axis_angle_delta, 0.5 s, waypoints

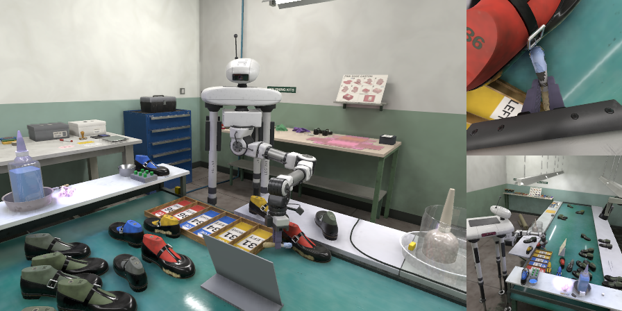R 790 78 734, 10 1 -100, 99 13 10, 14. Base. Camera 1774 -180 1326, -97 8 -24, 8 100 2

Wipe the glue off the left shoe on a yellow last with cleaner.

position: 8.6 7.1 -0.5; rotation: -0.07 0.66 0.75 1.3; gripper: 0.0
base: 0.0 0.0 0.0
